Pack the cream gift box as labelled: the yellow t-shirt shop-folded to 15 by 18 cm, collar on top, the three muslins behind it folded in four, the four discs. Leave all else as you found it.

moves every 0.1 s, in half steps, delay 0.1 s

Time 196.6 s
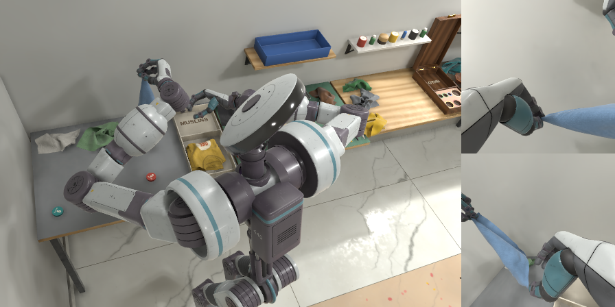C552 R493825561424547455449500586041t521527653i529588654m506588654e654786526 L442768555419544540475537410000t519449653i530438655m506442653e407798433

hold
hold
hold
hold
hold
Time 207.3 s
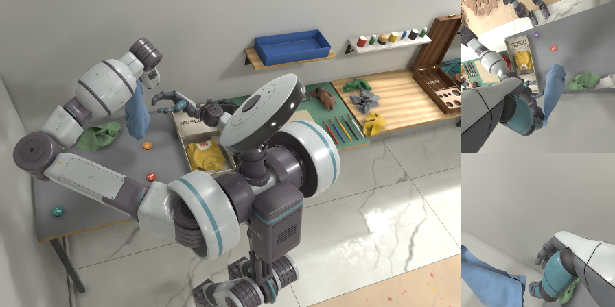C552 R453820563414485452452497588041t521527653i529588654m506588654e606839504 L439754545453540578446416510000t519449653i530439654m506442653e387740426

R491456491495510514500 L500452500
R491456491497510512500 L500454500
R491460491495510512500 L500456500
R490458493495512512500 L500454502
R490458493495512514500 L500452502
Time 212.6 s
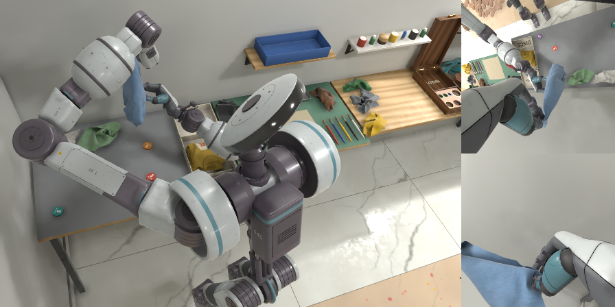C552 R436795553412465469468495595009t522541653i529571655m506570655e589845496 L439733545452540578446416510000t519449653i530439654m506442653e389729429

Rt500504500i500494500m500495500
Rt500504500i500494500m500495500
Rt500505500i500494499m500495500
Rt500505500m500495500
Rt500505500
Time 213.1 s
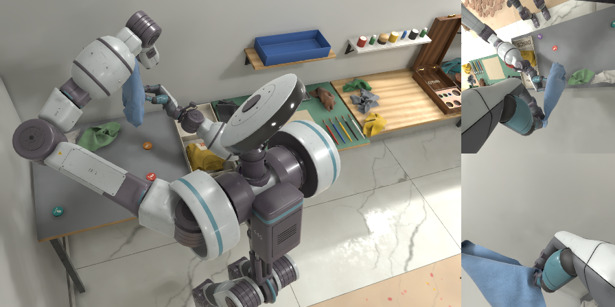C552 R435795552412465469468495595000t521546654i529564655m506563655e589845496 L439733545452540578446416510000t519449653i530439654m506442653e389729429

Rt500506499
Rt501508498i500494498m500497499
Rt502519493i499486495m500493496
Rt504530487i499479491m501490494
Rt504533486i499477490m501490494
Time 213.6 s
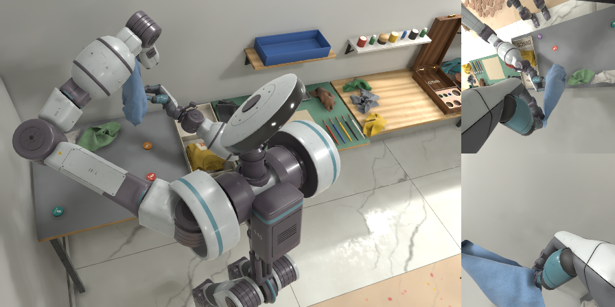C552 R435795552412465469468495595000t521548654i529563655m505560654e589845496 L439733545452540578446416510000t519449653i530439654m506442653e389729429

hold
hold
Rt505533486i499478490
hold
hold
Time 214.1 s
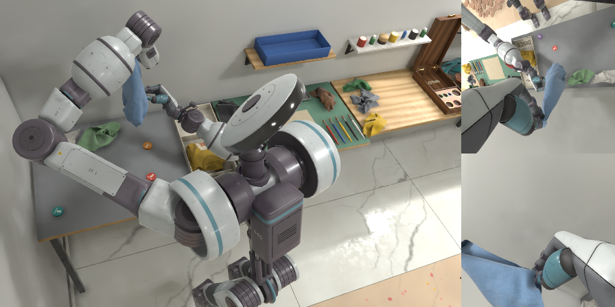C552 R435795552412465469468495595000t521549653i531562655m505558654e589845496 L439733545452540578446416510000t519449653i530439654m506442653e389729429

hold
hold
hold
hold
hold
hold
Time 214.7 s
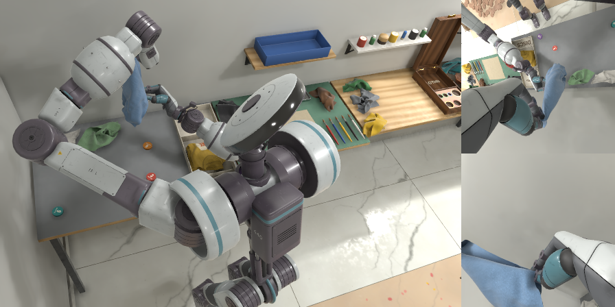C552 R435795552412465469468495595000t522550653i532562655m505558653e589845496 L439733545452540578446416510000t519449653i530439654m506442653e389729429

Le501516508
Le507540521
Le510556527
Le514558529
L500500502e516558531
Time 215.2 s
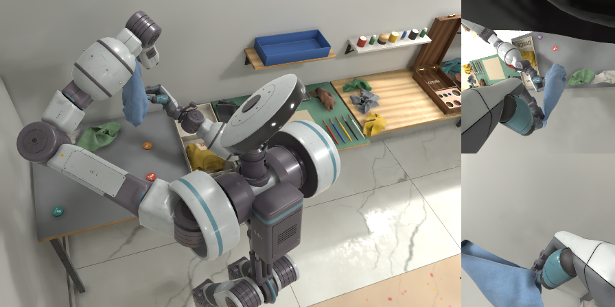C552 R435795552412465468468495595000t522550653i532562655m505558653e589845496 L439732545453540578446416510000t519449653i530439654m506442653e390738434

Le514548527
hold
hold
hold
hold
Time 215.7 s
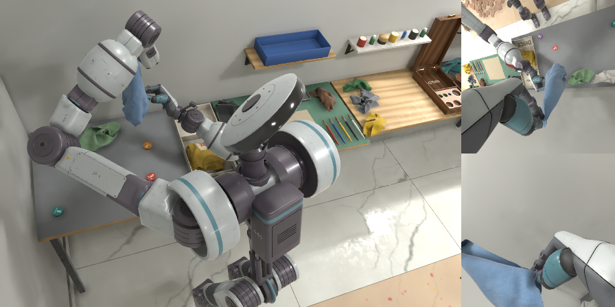C552 R435795552412465468468495595000t522550653i532562655m505558653e589845496 L439732546452540578446416510000t519449653i530439654m506442653e392744437

hold
hold
hold
hold
R502500502502494496500 L496502498500496496500
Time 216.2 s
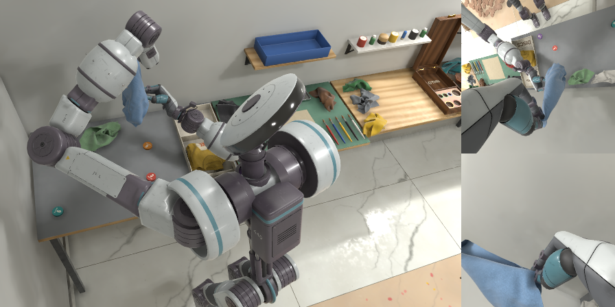C552 R435795552412465469468495595000t522550653i532562655m505558653e589845496 L439733545452540578446416510000t518449653i530439654m506442653e392744437

R502498502505488492500 L490504495503492492500
R504496506509480489500 L482506495503484486500
R506498506509474485500e545432596 L478510492503480484500
R507498509511470483500 L475512492503478482500
R507498509511470481500e537416597 L475514490505478480500
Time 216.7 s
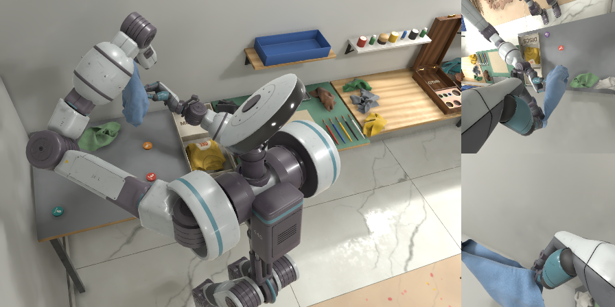C552 R437795552416476452452493587000t522550653i532562655m505558653e597833514 L434734544447544573436423500000t519449653i530439654m506442653e391747435

R506498504509470481500e526418586 L473514490505478480500
R504496504509470481500 L471516488505478480500
R502500502511470481500 L471518488505478480500
R502500502511470481500e499430562 L473522488505476480500
R502498502511470481500 L473520490503476482500
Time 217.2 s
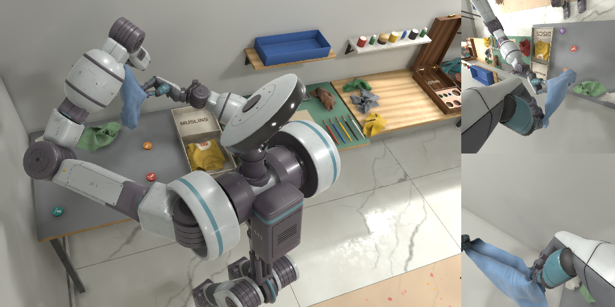C552 R438796552428494430431496572000t522551653i532563655m505557653e600816531 L427739540442550564426435483000t518450653i530439654m506442653e389753429

R502496502511470481500 L471520490503478480500
R500498498515476481500 L471522488505476480500
R498498496517484481500 L469524486505476480500
R500496494521492482500 L469526486504474478500
R501494492525496482500 L469528484504474478500
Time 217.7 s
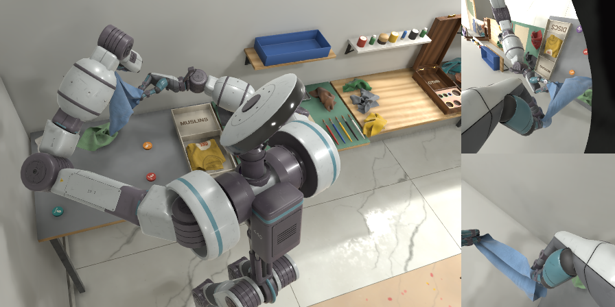C552 R439796551442513420419500558000t522552653i532563655m505557653e598802542 L419745537439559553421450465000t518450653i530439654m506442653e387760423

R503496490527498482500 L467534484504472478500
R503498490525498482500e511432535 L469534484503474480500
R502498494e508450525 L479522488503484486500
R500498498506500494500e503476510 L492510495500494494500
hold
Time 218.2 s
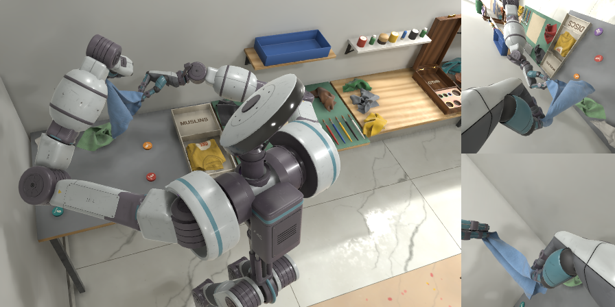C552 R439797549445533423418500558000t522552653i532564655m505557653e601789548 L413752533440567544422462450000t518450653i530439654m506442653e386765417

hold
hold
hold
hold
R498498498 L498500498
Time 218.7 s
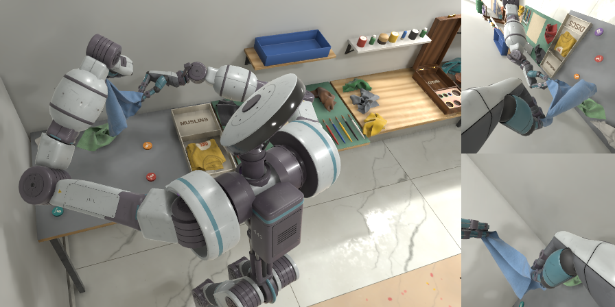C552 R440796550445533423418500558000t522552653i532564655m505557653e601789548 L413752534440567544422462451000t518450653i530439654m506442653e386765417

L498500500
hold
hold
hold
hold
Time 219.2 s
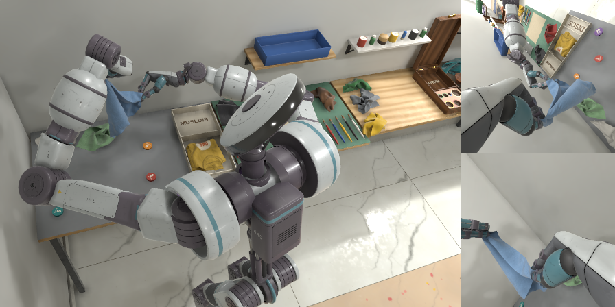C552 R439796549445533423418500558000t522552653i532564655m505557653e601789548 L413752534440567544422462451000t518450653i530439654m506442653e386765417

R500500494511498493500 L487516491501488490500
R501498490519498487500 L473532484503478482500
R501496486525498482500 L464542477504472478500
R501498482525498482500 L464542477504472478500
R503496484527498482500 L465544479504472478500
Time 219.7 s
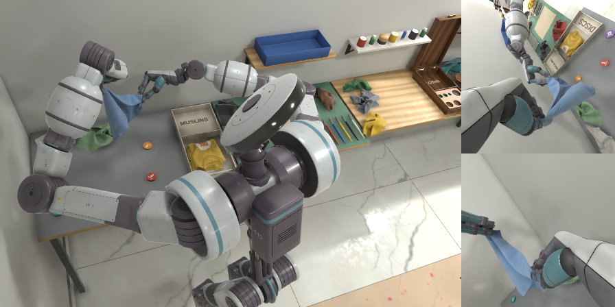C552 R440797547451551429417500556000t522552653i532564655m505557653e601779552 L406760529443575534428475435000t518450653i530439654m506442653e386770410

R505498486527498482500e496436522 L469544482504472478500
R503498486525498482500i496476489e493438520 L471542482504474478500
R501498486525500482500 L471540484504474478500
R499498486526502480500 L473540484502472478500
R499500484526504480500 L475540484500472478500
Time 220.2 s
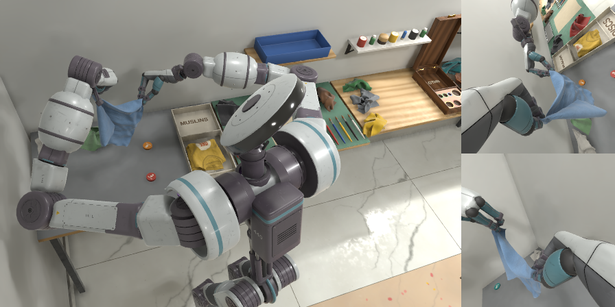C552 R441798545460571442417500556000t521553653i531564655m505557653e599765556 L400770525451584524440488421000t518450653i530439654m506442653e386778401

R499500484524506480500 L475536486500472478500
R499500484524508480500 L475536488498474478500
R499500484524510478500 L477538488498474478500
R497500484524510478500 L477538486498472478500
R495500484524510478500e459460507 L477538486498472478500
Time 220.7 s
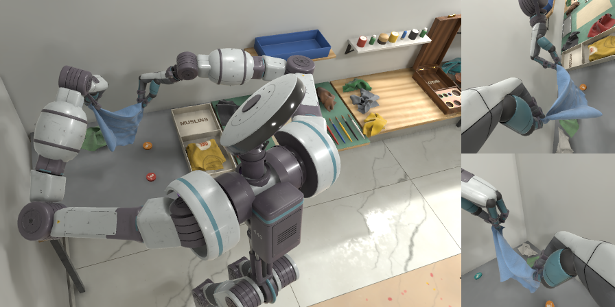C552 R441799541472588462423502563000t521553653i530565656m505556652e593756559 L394781521466593511461497408000t518450653i530439654m506442653e387783395

R493500481524510480500e453460507 L477538486498474478500
R493500483524510480500 L479536486498474476500
R493504479524510478500 L479540486498472476500
R491502481524510478500 L481538489498472478500
R491500483524510478500 L481538489498472478500
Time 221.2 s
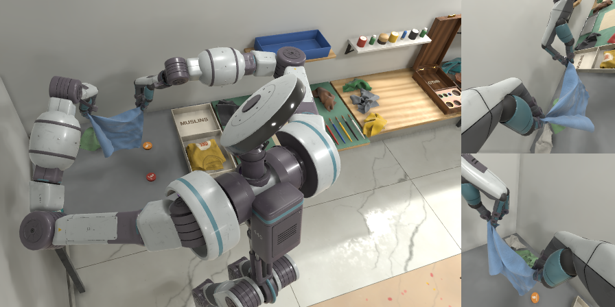C552 R441799538484597481429502570000t521553652i530565656m506555651e580748560 L390790517482598504481500402000t518450653i530439654m506442653e388788390

R491504481524508478500 L483538489498474478500
R491500481524508480500 L483538489499474480500
R491502483519508483500 L487530491499478484500
R495502488515506487500 L490524493499484488500
Rt504528487 L496510498499492492500
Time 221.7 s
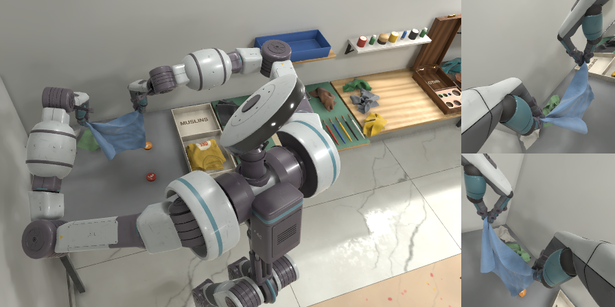C552 R439800535498600499434500575000t521553652i530565656m506555652e566742559 L387798515498600501501501400000t518450653i530439654m506442653e390792386

hold
R500500502500500498500
hold
hold
hold
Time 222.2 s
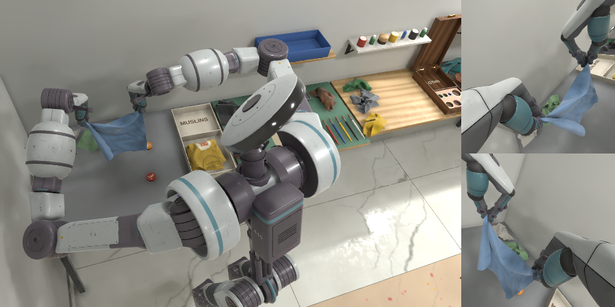C552 R439800535500600500434500575000t521553652i530565656m506555652e564741558 L387798515500600500502500400000t518450653i530439654m506442653e390792386

hold
hold
hold
hold
hold
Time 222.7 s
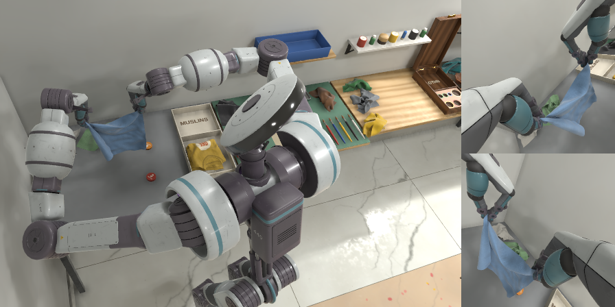C552 R439800535500600500434500575000t521553652i530565656m506555652e564741558 L387798515500600500502500400000t518450653i530439654m506442653e390792386

hold
hold
hold
hold
hold
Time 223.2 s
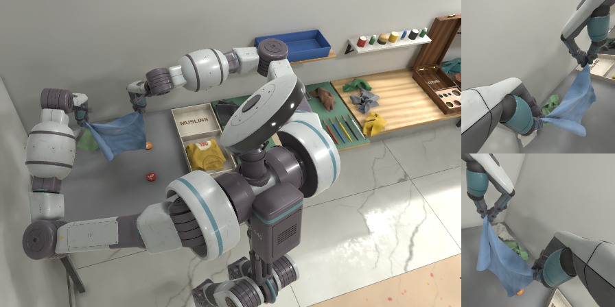C552 R439800535500600500434500575000t521553652i530565656m506555652e564741558 L387798515500600500502500400000t518450653i530439654m506442653e390792386

hold
hold
hold
R502500500 L502500500502504502500
L502500500504512506500
R502500500 L502500498507522513500
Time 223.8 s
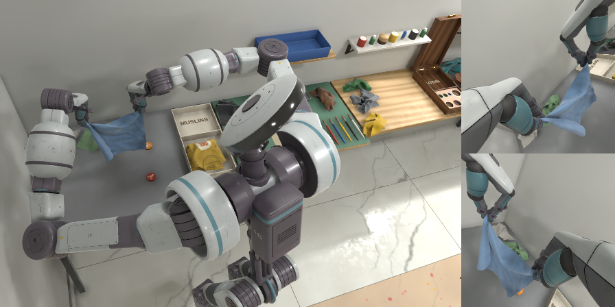C552 R439800535500600500434500575000t521553652i530565656m506555652e565741558 L387798515498600501499501400000t518450653i530439654m506442653e390792386

R502500500 L502500498509528515500
R504500502e502492500 L504502496509530517500
L504500498509532517500
R504498502 L504500498511532515500
L502502498511532515500
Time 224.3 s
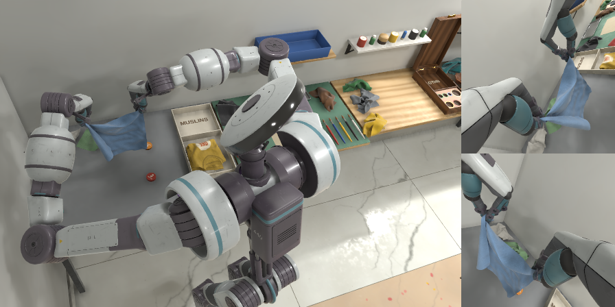C552 R440800536500600500434500575000t521553652i530565656m506555652e565740558 L387798515485598511472507404000t518449653i530439654m506442653e390792382

L502502496509532517500
R502500500 L502500496509532517500
L502500498509532515500
R504500500 L502502498509530515500
R504500500 L502502498509530517500
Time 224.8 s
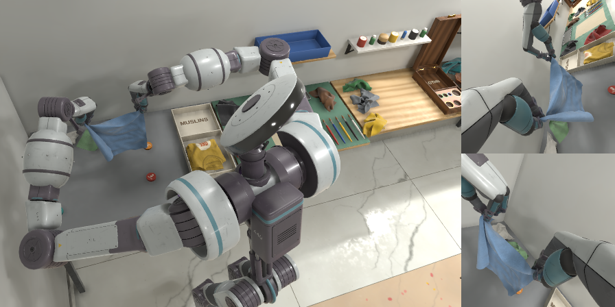C552 R441800536500600500434500575000t521553652i530565656m506555652e566740559 L388798515475593526444508417000t518449653i530439654m506442653e390792378

L502502496509532517500
R502500502 L502502496509532517500
R502500502 L500502496509532517500
L500502498509532517500
R504500500 L500502498509532517500
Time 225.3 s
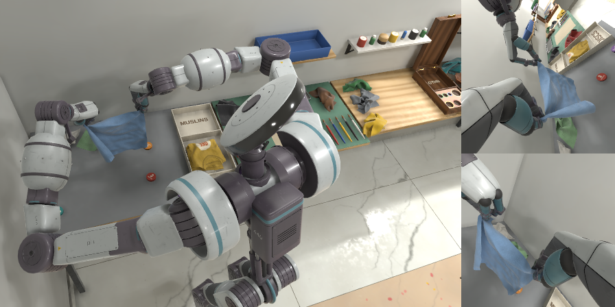C552 R441800536500600500434500575000t521553652i530565656m506555652e567741559 L388798515471586541423504437000t518449653i530439654m506442653e390793376

R504500500 L500502496511530517500
L500504496511530519500
R502500502 L500502496511530519500
R502500502 L500500496511530519500
R504500502 L498502496509530519500
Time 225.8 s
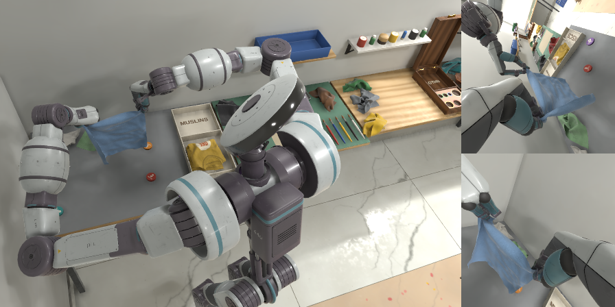C552 R442800536500600500434500575000t521553652i530565656m506555652e568741559 L388799514470578555410496456000t518449653i530439654m506442653e390793373

R504500500 L500504498509530519500
R504500502 L498504498511530519500
R504500502 L498502498511530517500
L498502496511530517500
R502500500 L498502498511530519500
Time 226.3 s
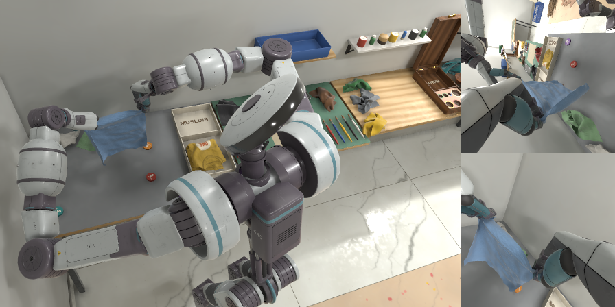C552 R443800537500600500434500575000t521553652i530565656m506555652e569741559 L388799514475567569403484480000t518449653i530439654m506442653e391794372

R504500502 L498504498509530519500
L496502498509530519500
R504500502 L498500498511530519500
L496502498511528519500
R504500500 L496502498509524515500
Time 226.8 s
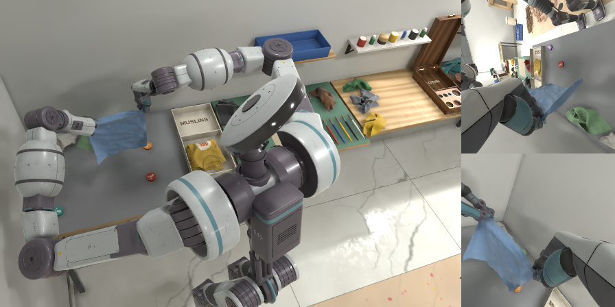C552 R444800537500600500434500575000t521553652i530565656m506555652e569741559 L388799514484557581405469503000t518449653i530439654m506442653e391794372

L496502498505518512500
hold
hold
hold
hold
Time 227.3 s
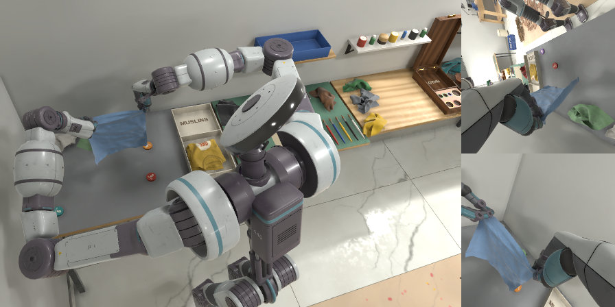C552 R444800537500600500434500575000t521553652i530565656m506555652e570741559 L388799514488554583407464510000t518449653i530439654m506442653e391794372

hold
hold
hold
hold
hold
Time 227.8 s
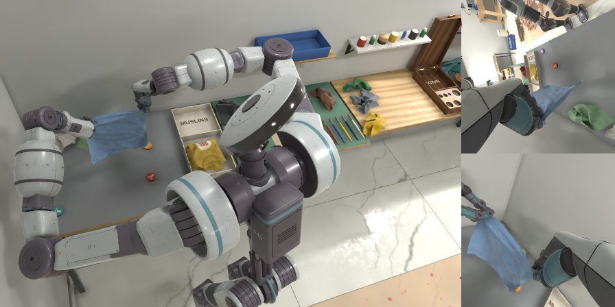C552 R444800537500600500434500575000t521553652i530565656m506555652e570741559 L388799514488554583407464510000t518449653i530439654m506442653e391794372

hold
hold
hold
hold
hold
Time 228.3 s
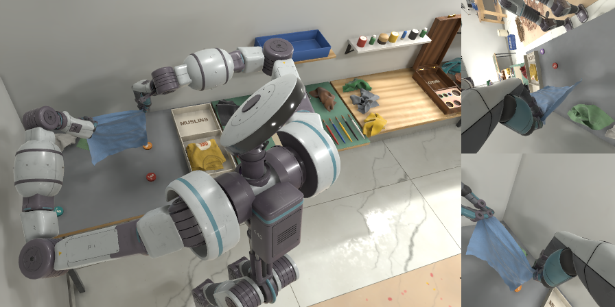C552 R444800537500600500434500575000t521553652i530565656m506555652e570741559 L388799514488554583407464510000t518449653i530439654m506442653e391794372

hold
hold
hold
hold
hold
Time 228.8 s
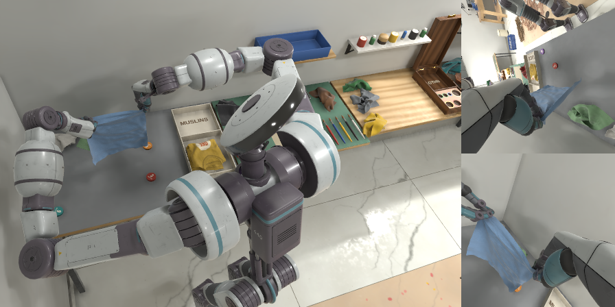C552 R444800537500600500434500575000t521553652i530565656m506555652e570741559 L388799514488554583407464510000t518449653i530439654m506442653e391794372

hold
hold
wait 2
Le506514504
L498498500e519536517
Le528552528
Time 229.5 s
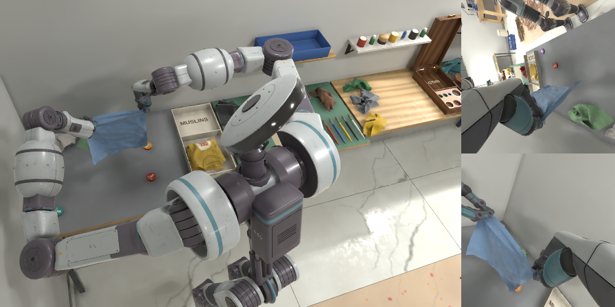C552 R444800537500600500434500575000t521553652i530565656m506555652e569741559 L388799514488554583407464510000t518449653i530439654m506442653e392797374

Le534556535
Le535556537
L500502500e537556541
L500500500500500502500e537552543
Le533544539
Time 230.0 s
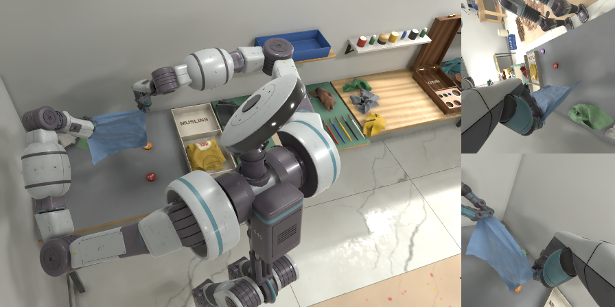C552 R444800537500600500434500575000t521553652i530565656m506555652e570741559 L388799514488554583407464510000t518449653i530439654m506442653e401811384

hold
hold
hold
hold
hold
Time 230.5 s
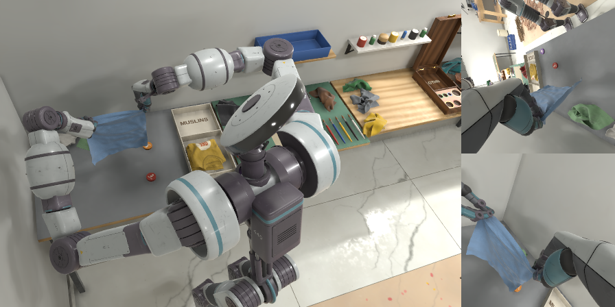C552 R444800537500600500434500575000t521553652i530565656m506555652e570741559 L388799514488554583407464510000t518449653i530439654m506442653e404814386

hold
R500504476 L498504476500498504500
R498508448 L498508448497496510500
R494512415e458504493 L494514413497496516500e504504414
R491514399e445502490 L491514397497494518500
R490518393e435506487 L492520395497494520500
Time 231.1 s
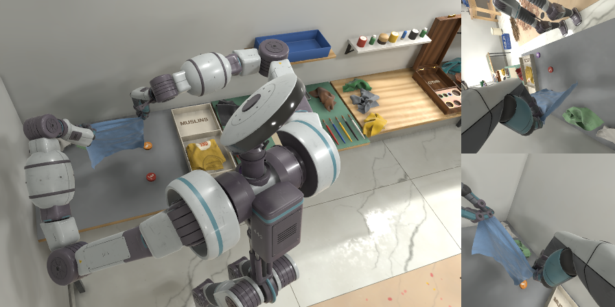C552 R443802523499600500434500575000t521553652i530565656m506555652e562742558 L387801500480554582411456507000t518449653i530439654m506442653e405815372

R491524403e435514485 L491522403494494522500
R490524417e439514485 L492524417494494522500
R491524429 L491522429494492522500
R492526439 L492526439494494522500
R492526449 L492524447496494522500
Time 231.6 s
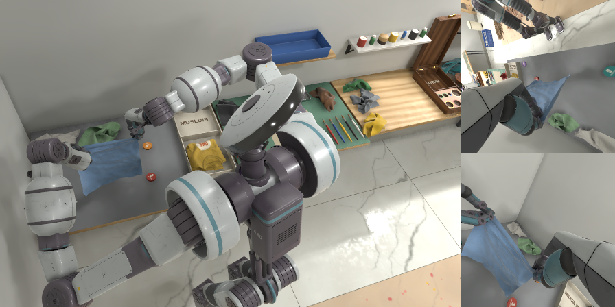C552 R440808503500600500434500575000t521553652i530565656m506555652e548746554 L384807480466552578419441504000t518449653i530439654m506442653e408814349

R493526459 L493528459496494522500
R496528472 L494530471495492520500
R499528486 L495530486495494518500
R500530498e494510496 L496530496497494514500
R497532512 L493532510497496510500
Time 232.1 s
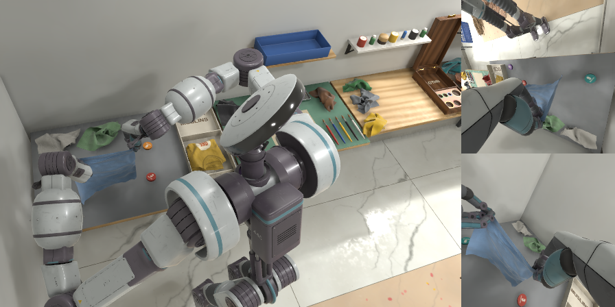C552 R438814496500600500434500575000t521553652i531565656m506555652e543750552 L383814474454548575429430502000t518449653i530439654m506441653e412813339

R494534524 L488534521e507514515
R491538535 L484536531e502518526
R489538541 L481538539
R487538543 L481536541
R487534543 L481534539
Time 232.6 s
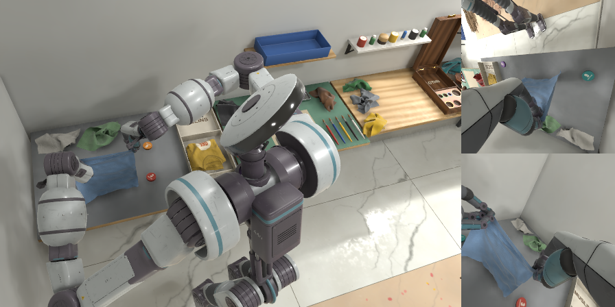C552 R435823503500600500434500575000t521553652i531565656m506555652e545754552 L380822481453548574430429501000t518449653i530439654m506441653e412817345

R489532541e512508503 L481534535
R489534539e510508501 L483534535
R489532539e510510501 L483532537
R489534539e510514501 L481532537
R489534539e508514501 L481534535
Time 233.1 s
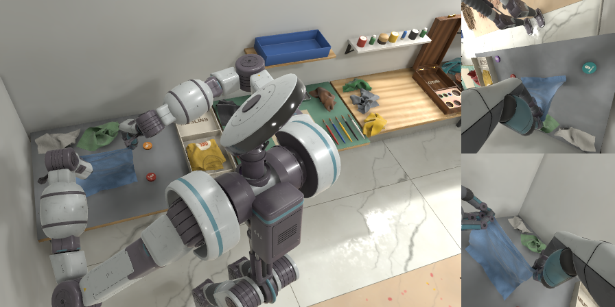C552 R431831513500600500434500575000t521553652i531565656m506555652e547757552 L376830490453548574430429502000t518449653i530439654m506441653e413820354

R489532541e508512501 L481532537
R489532541e506512500 L481532537
R491534543e506512500 L481532537
R489534543 L481532539
R489530543 L481530539
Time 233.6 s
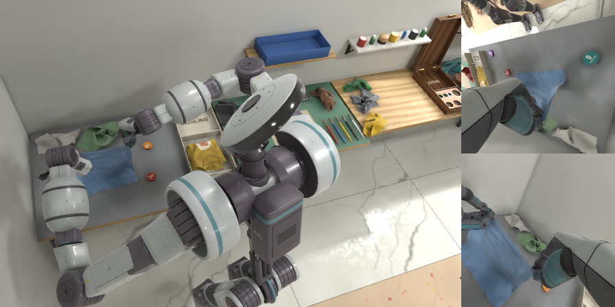C552 R428839522500600500434500575000t521553652i531565656m506555652e547760552 L373838500453548574430429502000t518449653i530439654m506441653e413824362

R489530543 L481530539
R489532545 L481532539e505512538
R487530545 L479530541
R487532545e498508498 L479532541
R487530547e498506498 L479530543500500502500
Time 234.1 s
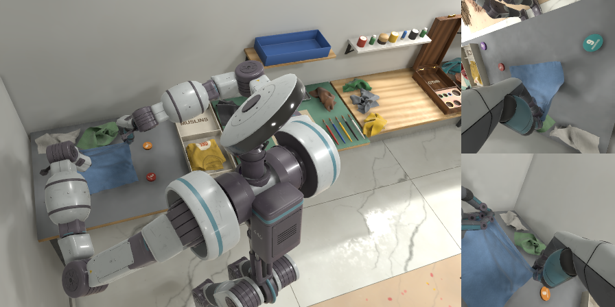C552 R423847533500600500434500575000t521553652i531565656m506555652e547764551 L368846511453548574430429502000t518449653i530439654m506441653e414826373

R487530547e498508496 L479530543
R487530547e496512496 L479528543
R487530547502500500500e494512496 L479528543
R486530549e494512496 L479530543
R487528547e494512496 L479528543
